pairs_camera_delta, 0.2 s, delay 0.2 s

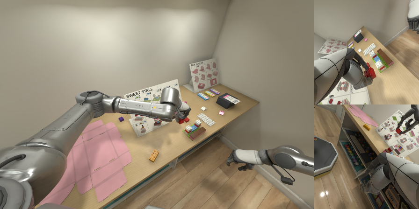R 422 338 583, 1 77 64, -89 -28 36, 22, tips 14 24 134, 17 77 136, 7 47 80, -11 43 71. L 142 89 649, -6 72 69, -84 33 -42, 13, tips 15 -30 134, 19 -71 135, 7 -48 68, -11 -46 60. Base. Head 9 40. Camera 643, 0 -77 -64

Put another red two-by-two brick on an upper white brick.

R: position x=+0 y=+0 z=+0 grip=-1 thumb thumb_x=+0 thumb_y=+0 thumb_z=+0 index index_x=+0 index_y=+0 index_z=+0 middle middle_x=+0 middle_y=+0 middle_z=+0 ring ring_x=+0 ring_y=+0 ring_z=+0 | L: position x=+70 y=+22 z=+31 rotation rx=+0.2 ry=-0.5 rz=-0.6 grip=-13 thumb thumb_x=+9 thumb_y=-28 thumb_z=-10 index index_x=+2 index_y=+28 index_z=-10 middle middle_x=+0 middle_y=+0 middle_z=+0 ring ring_x=+0 ring_y=+1 ring_z=+1 | base forward=+0 left=+0 turn_left=+0.0
